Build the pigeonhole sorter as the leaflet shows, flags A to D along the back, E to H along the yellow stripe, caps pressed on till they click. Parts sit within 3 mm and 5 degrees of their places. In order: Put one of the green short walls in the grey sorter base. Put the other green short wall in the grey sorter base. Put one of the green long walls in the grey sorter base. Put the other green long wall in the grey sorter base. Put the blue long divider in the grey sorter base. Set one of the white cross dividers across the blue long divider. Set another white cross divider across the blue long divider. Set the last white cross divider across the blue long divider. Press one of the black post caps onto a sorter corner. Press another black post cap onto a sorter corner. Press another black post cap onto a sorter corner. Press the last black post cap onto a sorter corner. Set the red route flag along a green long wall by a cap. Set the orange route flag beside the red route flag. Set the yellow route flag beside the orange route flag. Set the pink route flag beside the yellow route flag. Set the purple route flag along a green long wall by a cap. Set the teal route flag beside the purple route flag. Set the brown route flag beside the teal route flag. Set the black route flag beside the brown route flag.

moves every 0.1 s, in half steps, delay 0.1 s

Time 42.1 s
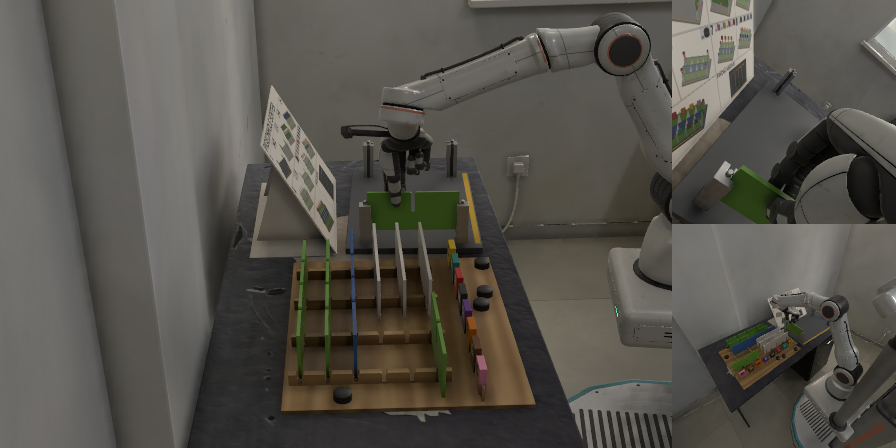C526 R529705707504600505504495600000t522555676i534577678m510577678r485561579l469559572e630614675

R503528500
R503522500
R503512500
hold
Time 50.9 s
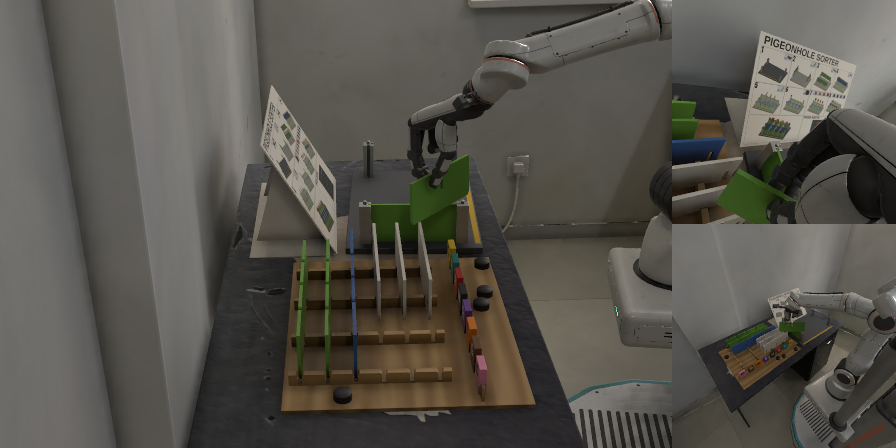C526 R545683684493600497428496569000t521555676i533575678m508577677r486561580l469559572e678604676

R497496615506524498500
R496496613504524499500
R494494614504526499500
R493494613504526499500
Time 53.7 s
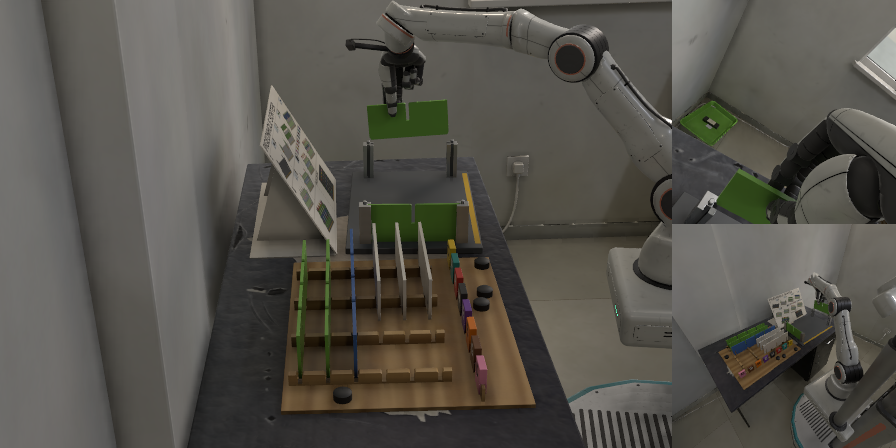C526 R530684800500600507507493599000t521555676i533575678m508577677r486561580l469559572e621628708

hold
hold
R502508499500500497500
R503520500
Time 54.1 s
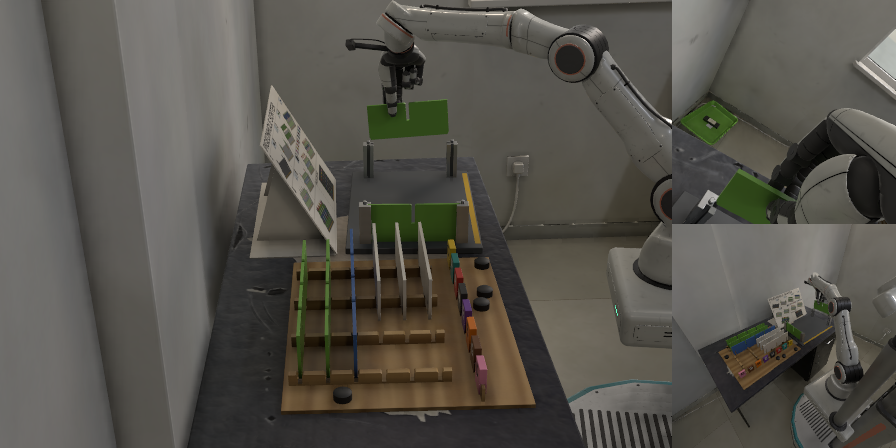C526 R530685800501600507507493600000t521555676i533575678m508577677r486561580l469559572e621628708

R502526499500500497500
R503518497
R503510497
hold
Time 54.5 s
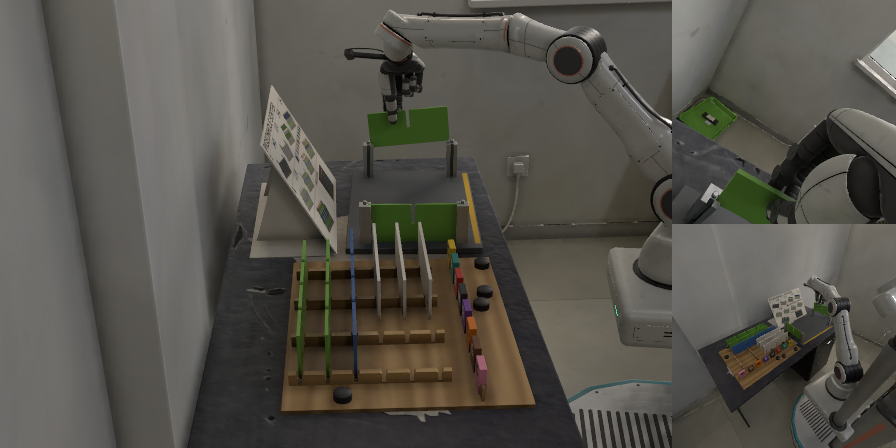C526 R531690800503600507507493600000t521555676i533575678m508577677r486561580l469559572e620629708

hold
Ri497485494m500489495
hold
R504500499500500503500
R506502498501500507500
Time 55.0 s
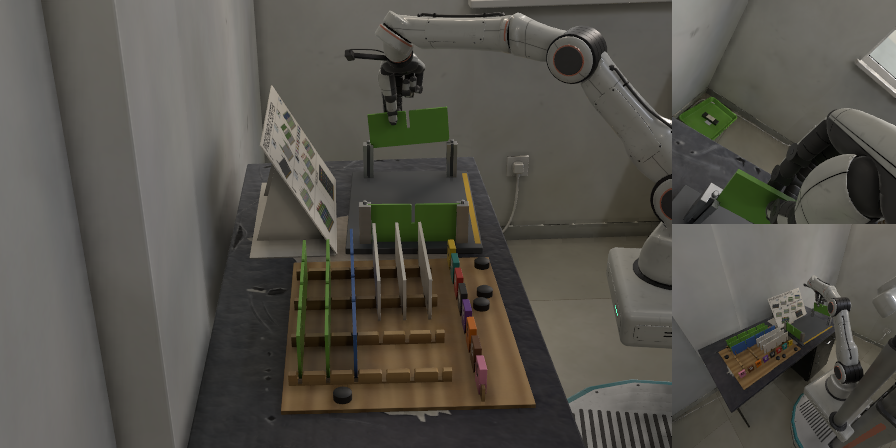C526 R531690800503600507507493599000t521555676i534575678m509577678r486561580l469559572e620628708

R509502498501502510500
R507502499501502510500
R507502499499500508500
R507504499499500508500
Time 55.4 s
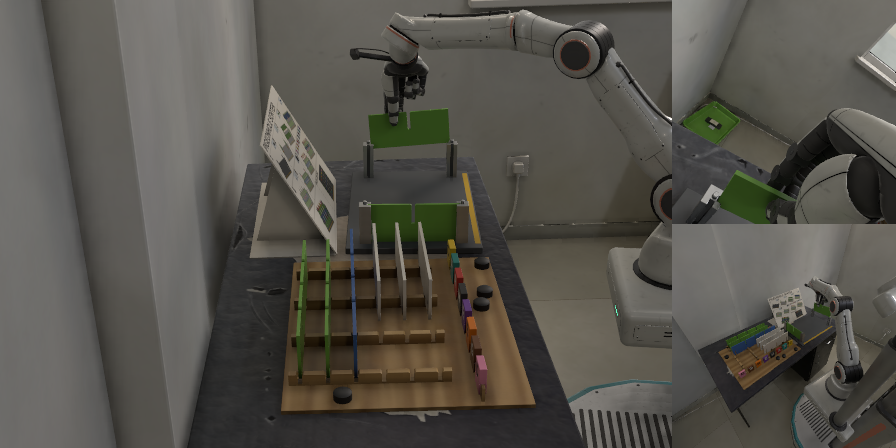C526 R531691800497600508508493599000t521555676i534575678m509577678r486561580l469559572e624625707

hold
hold
hold
R502498499500500497500
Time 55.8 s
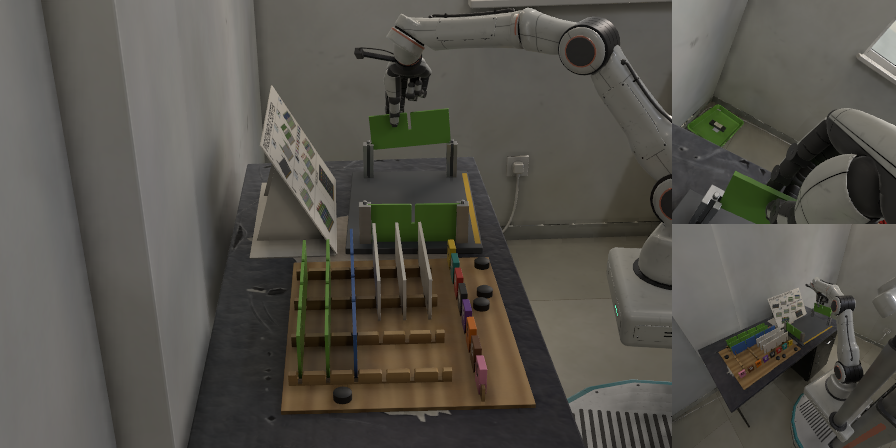C526 R532691800494600507508493599000t521555676i534575678m509577677r486561580l469559572e626624706

R499496498500500494500
R496496498499500493500
R496494498499500493500
R496492498500500494500
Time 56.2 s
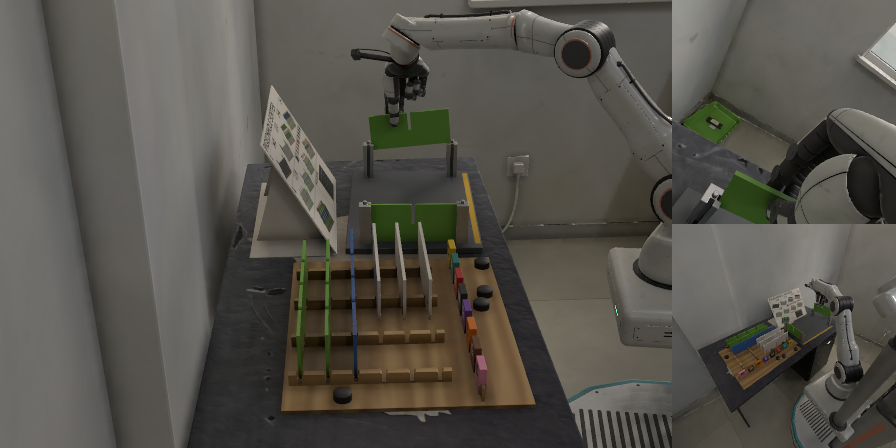C526 R532691800498600507508493599000t521555676i534575678m509577678r486561580l469559572e623626707

R497492500500500494500
hold
hold
hold
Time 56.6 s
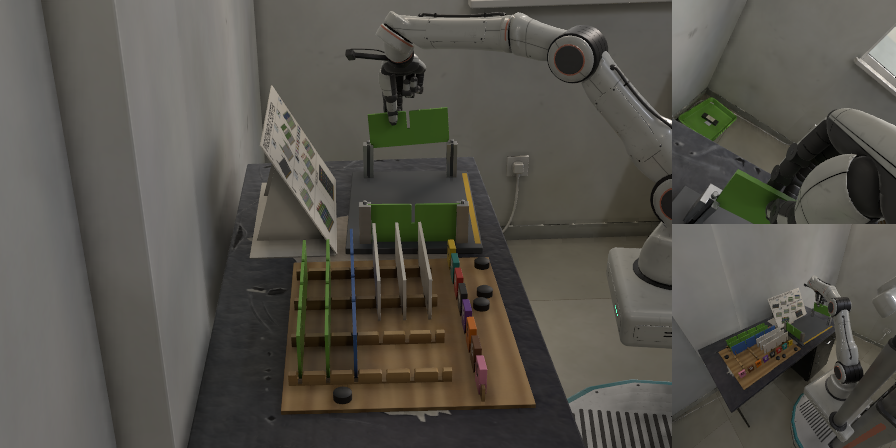C526 R531690800502600507508493599000t521555676i534575678m509577678r486561580l469559572e621628708

R502498499500502503500
R503500497500504503500
R507502499500504506500
R507502499499500508500
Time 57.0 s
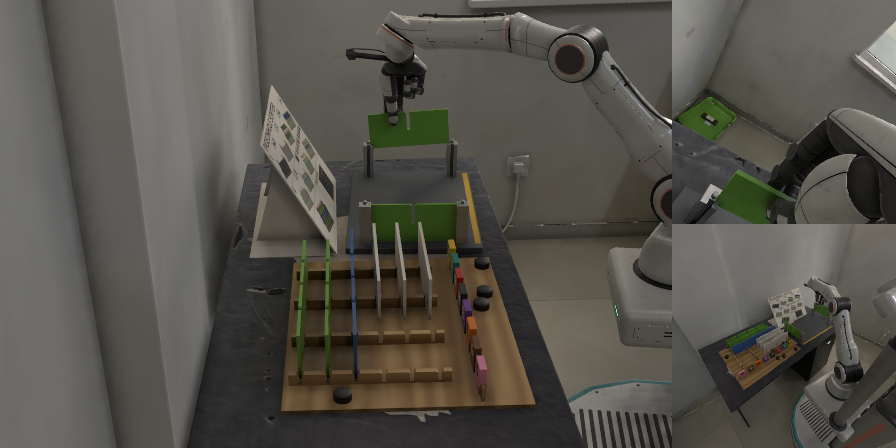C526 R531691800500600507510493599000t521555676i534575678m509577678r486561580l469559572e621628708

R510502499501500510500
R507502496502500509500
R506500498501500504500
hold
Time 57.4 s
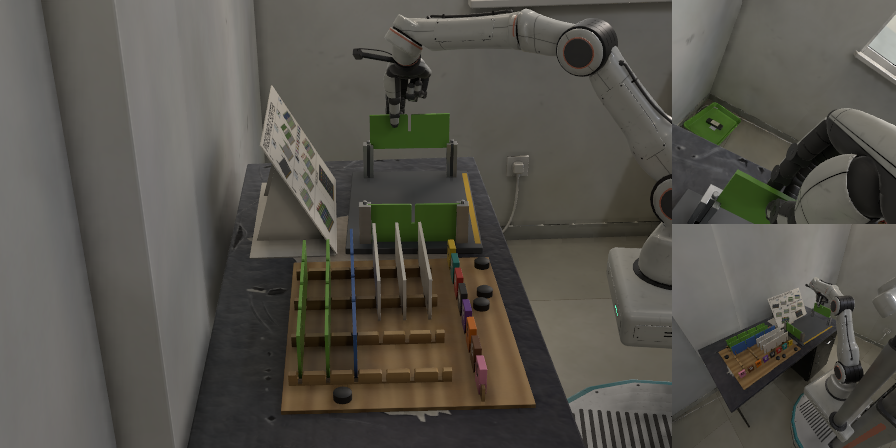C526 R532692800494600507510493599000t521555676i534575678m509577678r486561580l469559572e625624707

hold
hold
R502510499
R500520500t505527489
R500530500
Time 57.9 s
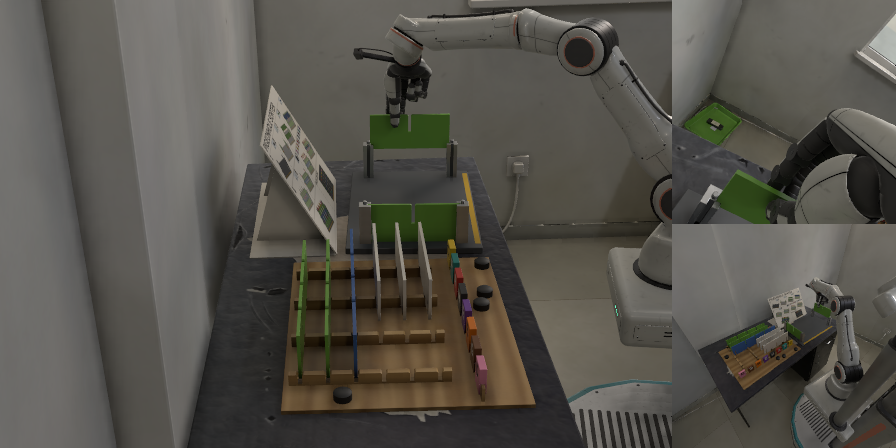C526 R532692800494600507510493599000t521555676i534575678m509577678r486561580l469559572e625624707

R502532499
R502528499
R502520499
hold
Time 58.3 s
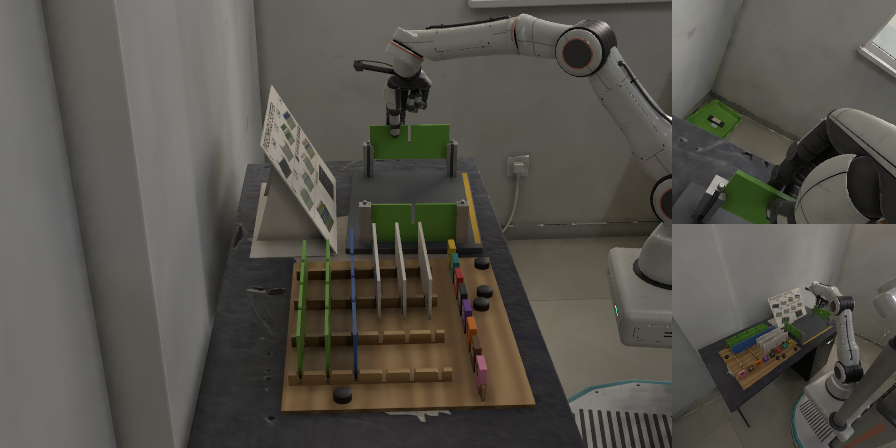C526 R532700800494600507510493599000t522555676i534575678m509577678r486561580l469559572e624625707

R502502499
R502498499
hold
R502500499
R502512499
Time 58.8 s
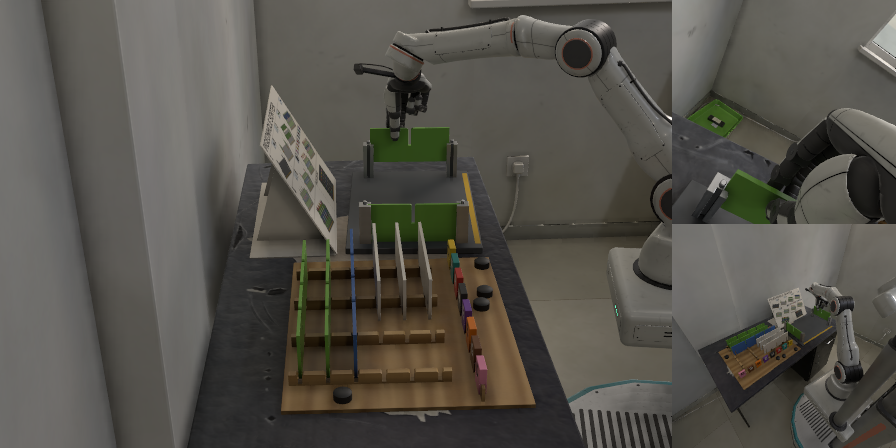C526 R532701800494600507510493599000t522555676i534575678m509577678r486561580l469559572e624625707

R502526499
R502534499
R502536499
R502532499
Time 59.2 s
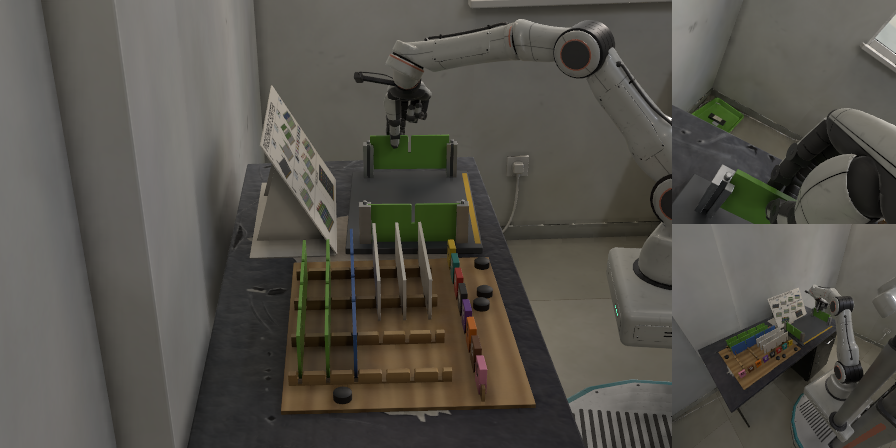C526 R532707800494600507510493599000t522555676i534575678m509577678r486561580l469559572e624626708

R502522499
R502510499
hold
hold
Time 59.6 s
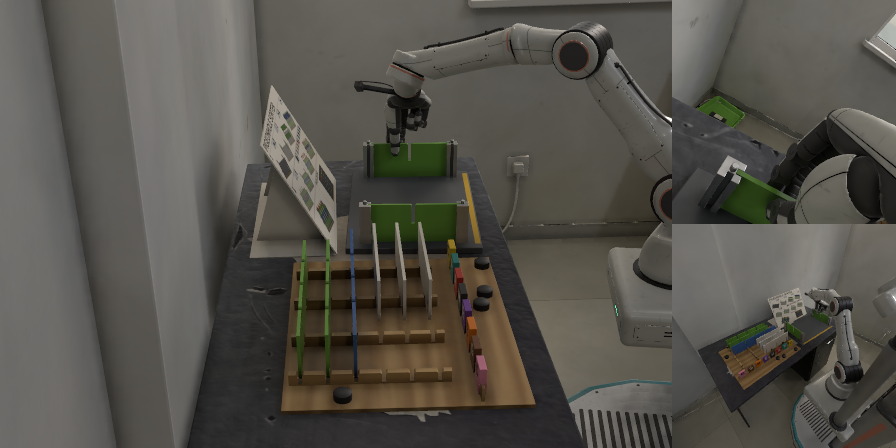C526 R532711800494600507510493599000t521555676i534575678m509577678r486561580l469559572e623626708

Rt502514496i498492497m499494497
R503498500t500499500i500499500m500499500
Ri500501500m500501500
R502494499t500499500i500502500m500502500
R502480499t500499500i500503500m500503500
R500460494t500498500i500503500m500503500
R493448471500494500500t500493500i500510500m500508500r500500504l501498505
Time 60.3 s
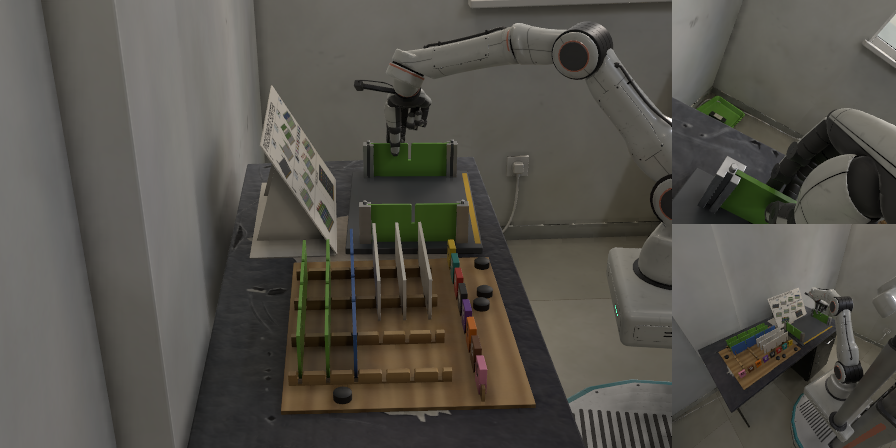C526 R532710800494600507510493599006t521552677i534578679m509580678r486561580l469559572e623626708

R487452442500486500500t500494500i499508500r500498505l500498505
R477466416502478499500t500497500m500504500r500497509l501498508
R474484401502474499500r500498507
R471494392500474500500r500501505l500500504
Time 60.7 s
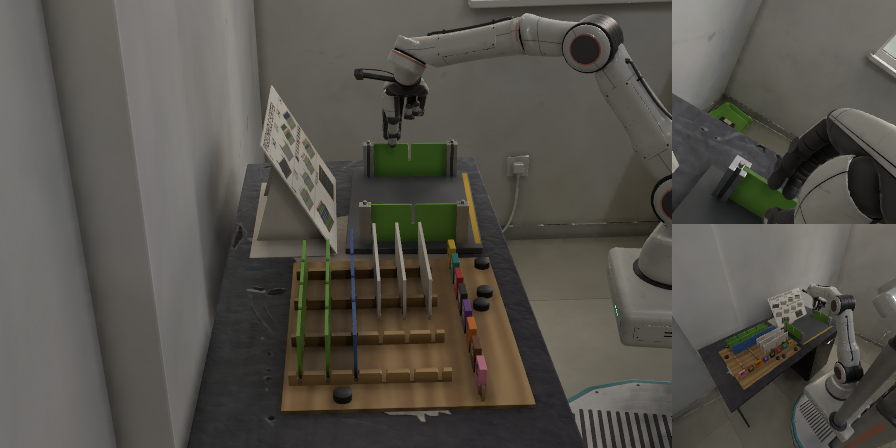C526 R528700787494600507498492600020t521546677i533587679m509587678r486558588l469556579e629619699

R474494392500474500500r500500503l500500502
R474494392499474498500r500500503l500500502
R473494393499474498500
R473496393499472498500r500499502l501499502
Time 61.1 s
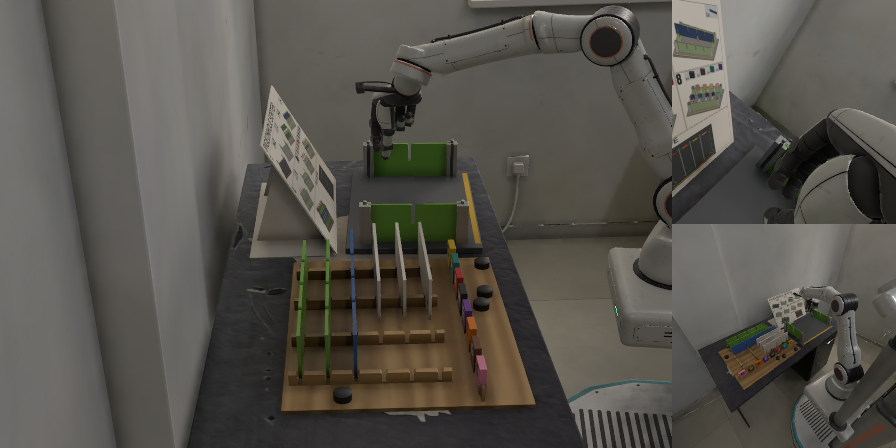C526 R523699766493599507481491598019t521546677i533587679m509587678r486558592l469556583e633615692

R473496393499472498500
R474494395497474500500
R473494393497474500500
R473494393500472500500
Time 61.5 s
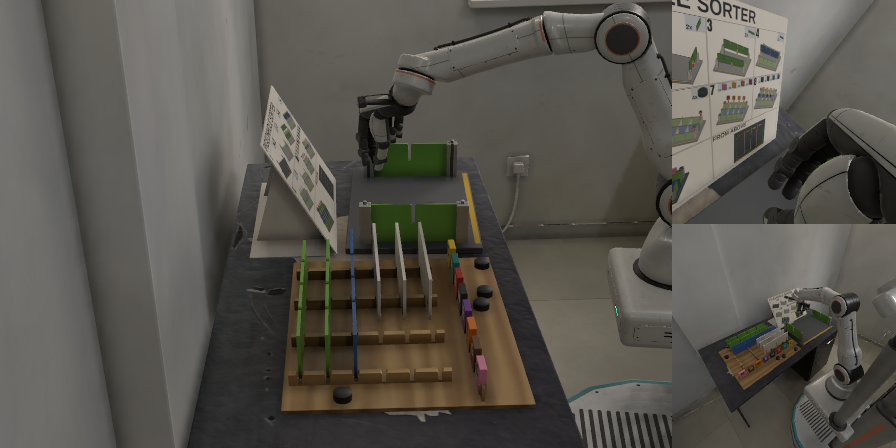C526 R517699743493600506462491592019t521546677i533587679m509587678r486557594l470555585e636612686

R473496393500472500500
R474496395497474500500
R473496393497472500500
R473494393499472498500
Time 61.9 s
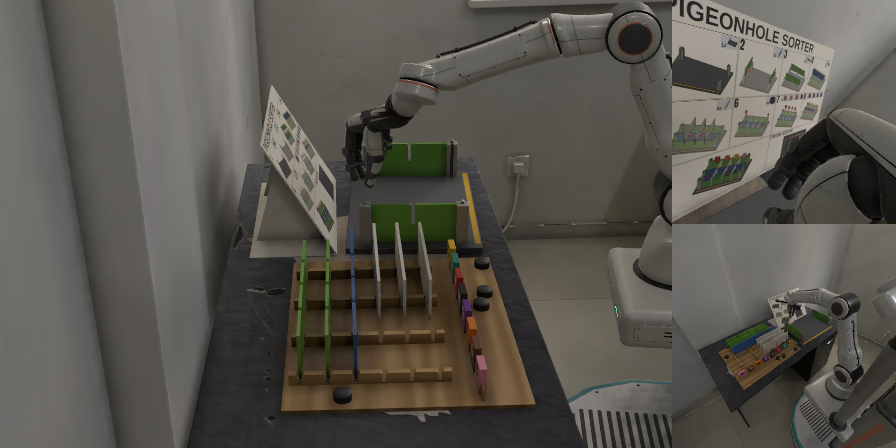C526 R510698717492600505442491581019t521546677i533587679m509587678r486557594l470555585e638611679

R473494396499474498500
R470494393497474500500
R473496393498472501500
R474496395500472500500
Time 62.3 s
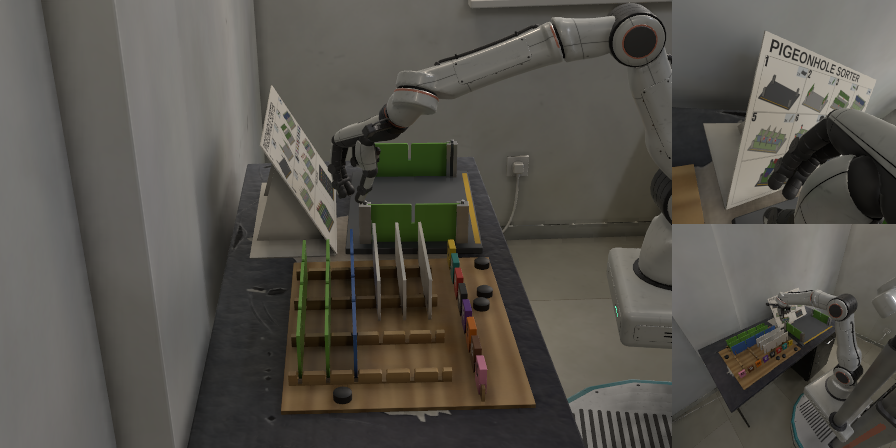C526 R505697696493600505428492569019t521546677i533587679m509587678r486557594l470555585e637611676

R474494395499472498500
R471494395497472500500
R471494395497474500500
R473494396498474501500
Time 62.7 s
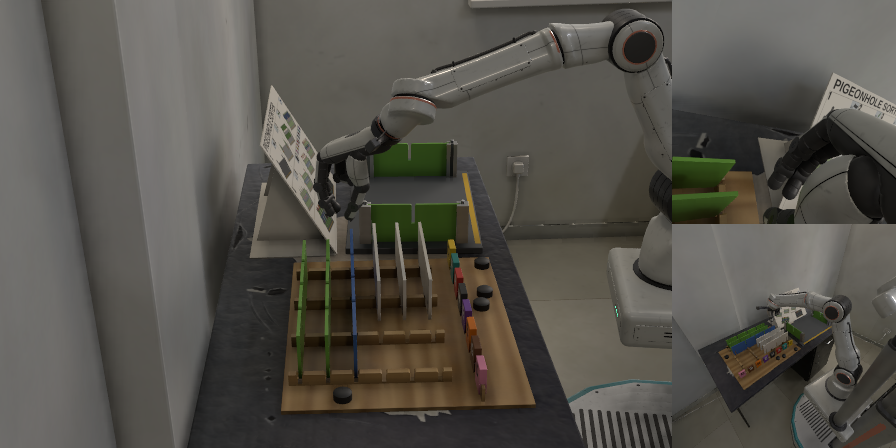C526 R499697673493600504415492553019t521546677i533587679m509587678r486557594l470555585e634612671

R473494396498472501500
R473496396497472500500
R473496396499474498500
R473494396498474501500
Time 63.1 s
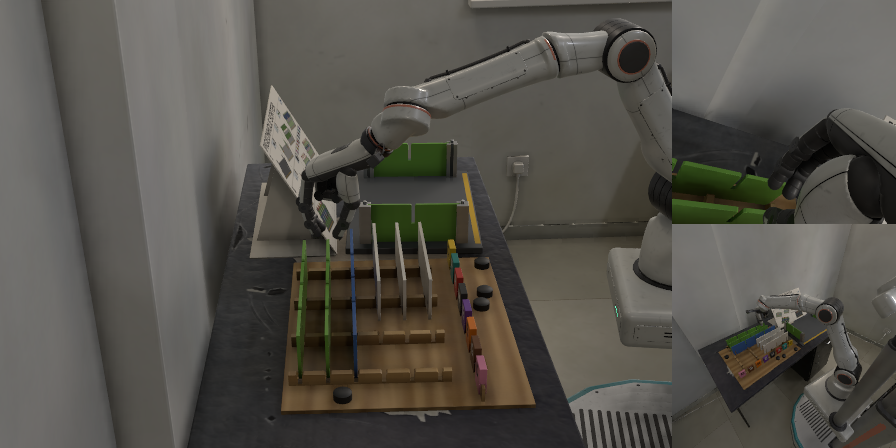C526 R493696650493600503406493534019t521546677i533587679m509587678r486557594l470555585e629616666

R471494395498472501500
R473494396498472501500
R472498399498474501500
R475502408498476501500
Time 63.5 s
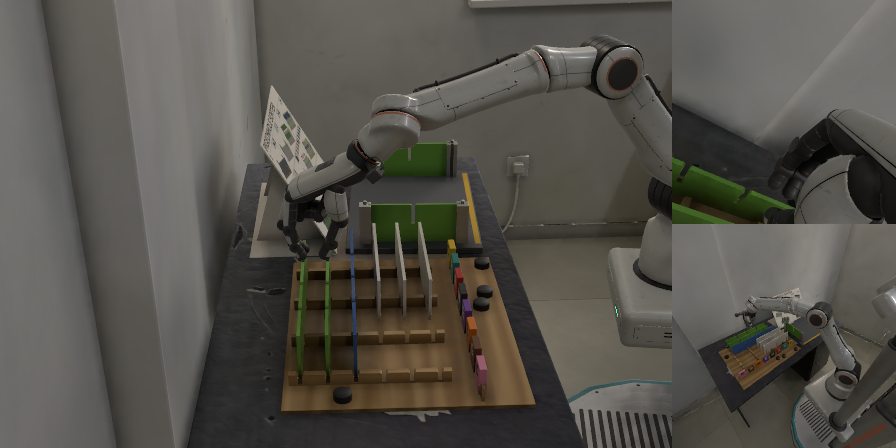C526 R486695624494600502401493512019t521546677i533587679m509587678r486557594l470555585e620624657

R477510419497480500500
R485518447497486500500
R492522473497492503500
R498512491497496503500
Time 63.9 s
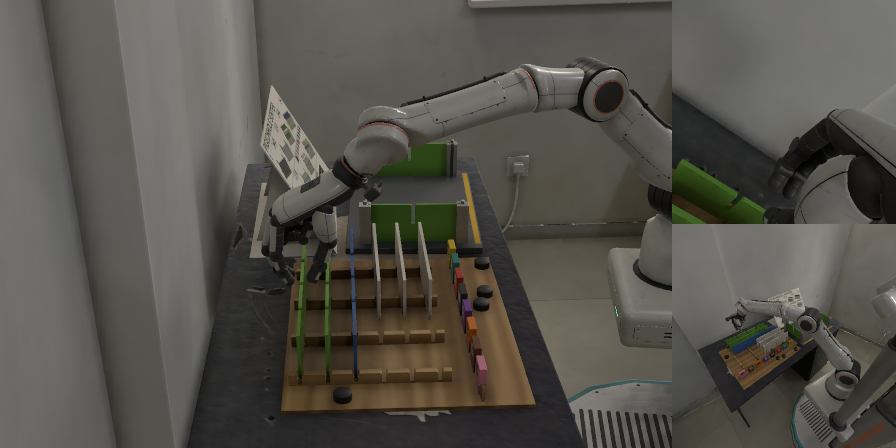C526 R482699608494600502400494499019t521546677i533587679m509587678r486557594l470555585e614630652

hold
hold
hold
hold
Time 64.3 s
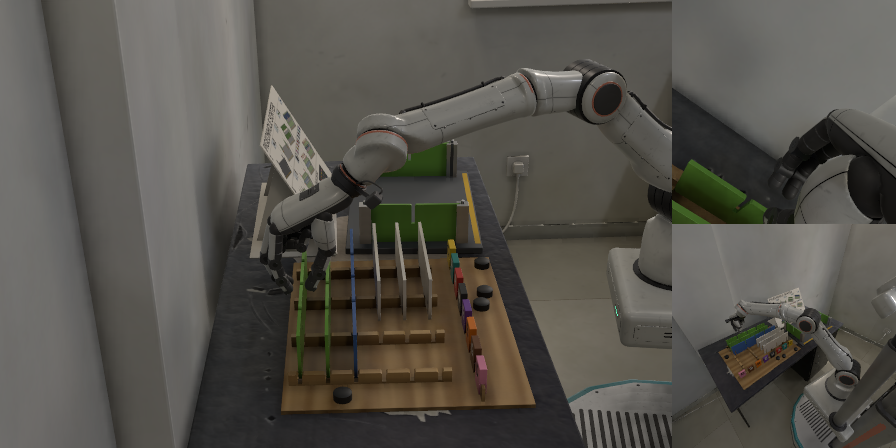C526 R482700608494600501400494498019t521546677i533587679m509587678r486557594l470555585e614630652

hold
R501498504
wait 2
R503496503
hold
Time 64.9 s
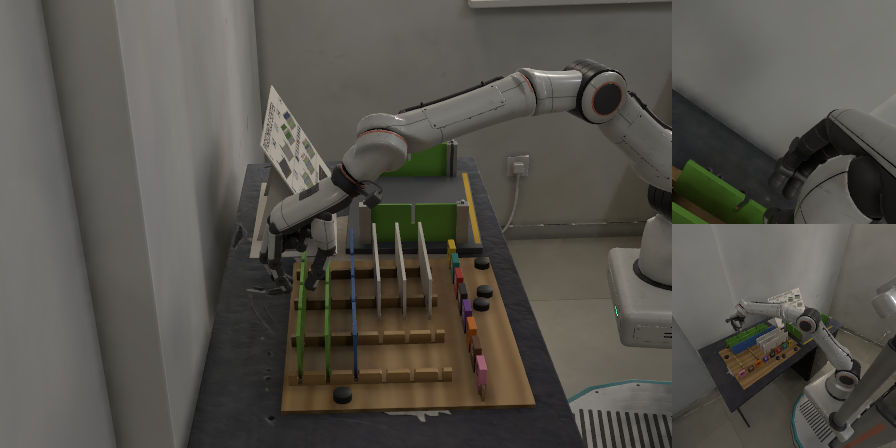C526 R482700608494600500400494498019t521546677i533587679m509587678r486557594l470555585e614630653

hold
R503514500
R503530500
R503544500
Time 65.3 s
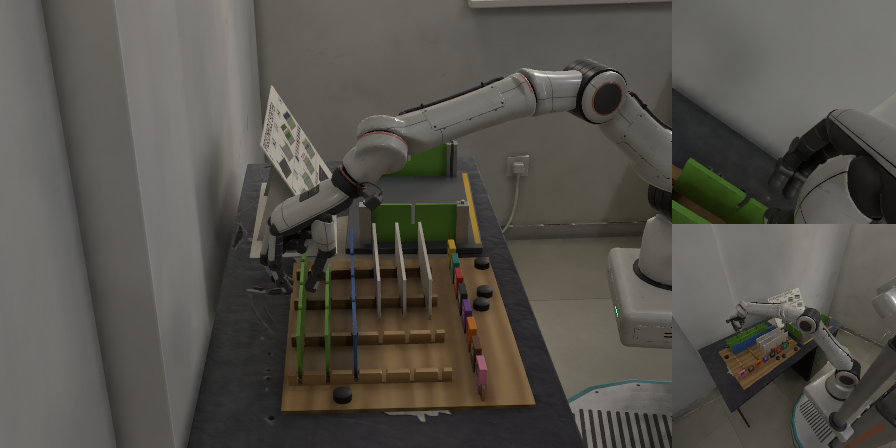C526 R482703608494600500400494498019t521546677i533587679m509587678r486557594l470555585e614630653

R503542503t500503500i500496500m500497500
R503534503t500505500i500493500m500494500
R501522502t500505500m500494500
R503510500t500505500i500493500m500494500
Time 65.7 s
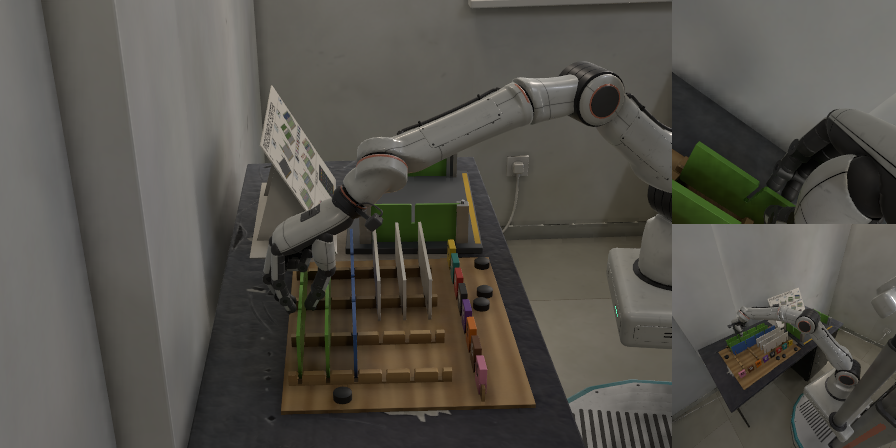C526 R482711608494600500400494498009t521551677i533581679m509582678r486557594l470555585e613631652

R503502500t500504500i500493500m500494500
Rt500505500i500494499m500494499
R501496502t500505498m500498498
R501486502t502516494i498492496m499495496r500501496l500501497
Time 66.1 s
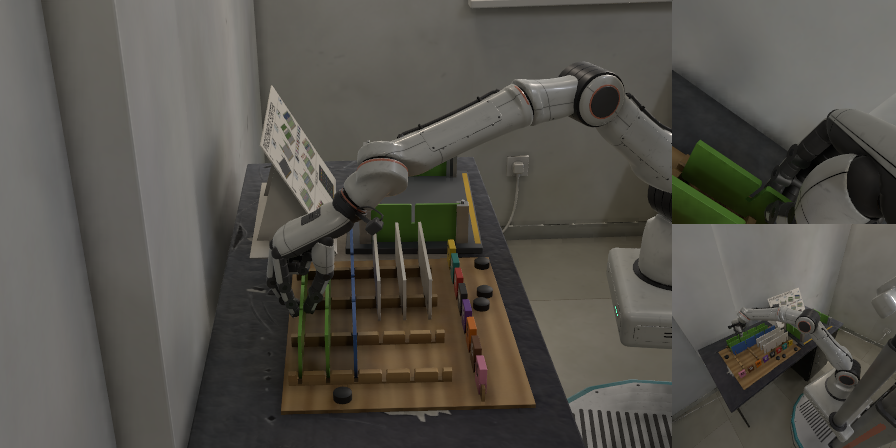C526 R482712608494600500400494498003t521552677i534576679m509577678r486557594l470555585e613631652

R501472502t503525490i497488495m499490495r500500496l501501496
R503458503t503527489i496486494m499488494r500500496
R504452502t503526490r500500496l501501496
R501438502r500500496
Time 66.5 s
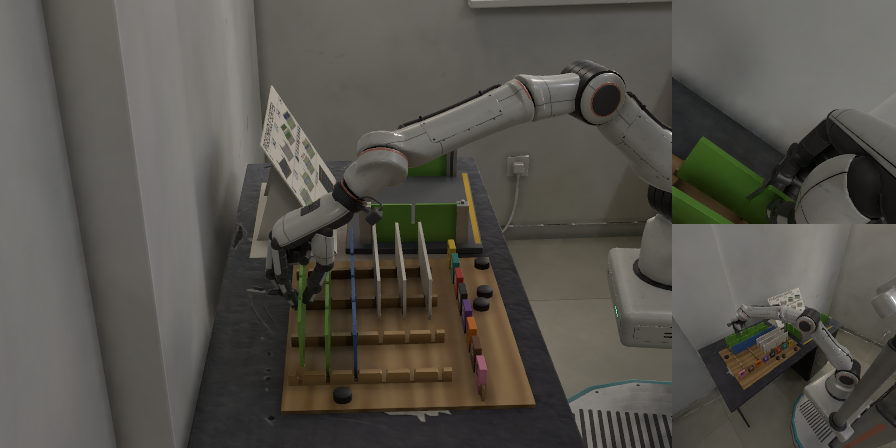C526 R482705608493600500400493498000t521555676i533576678m509577677r486557589l470557580e614630653

R501428502r500501496l500501497
R503426503r500501496l500501497
R504434502
R501450502r499501496l500501497
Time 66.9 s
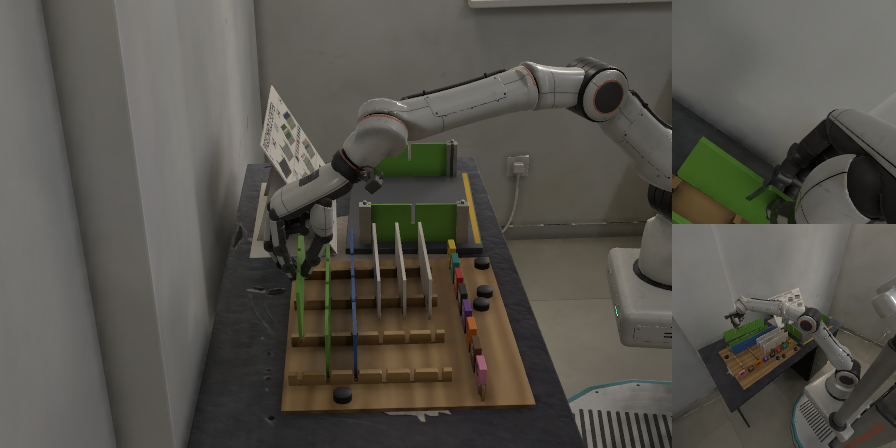C526 R482692608493600500400493498000t521555676i533576678m509577677r486558584l470558576e615629653

R501466502
R501484502r499501497l500501497
hold
Rr500502498
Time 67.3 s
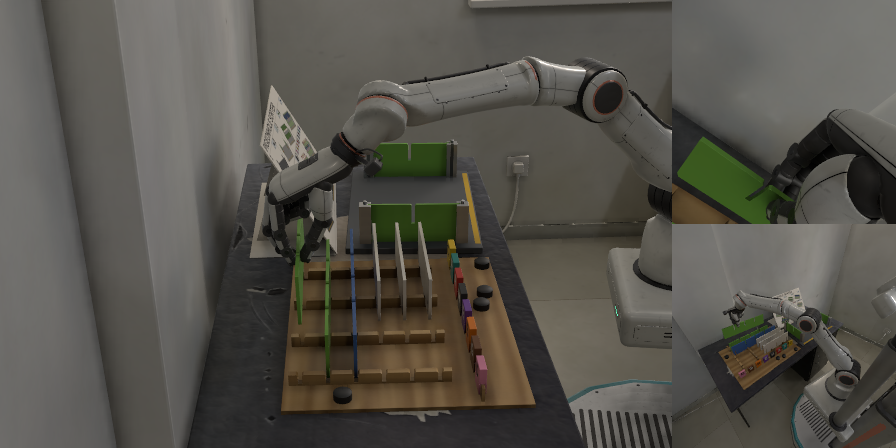C526 R482686608494600500400494498000t521555676i533576678m509577677r486559580l469559573e615629653

R504496502
hold
R504496505
R506496522
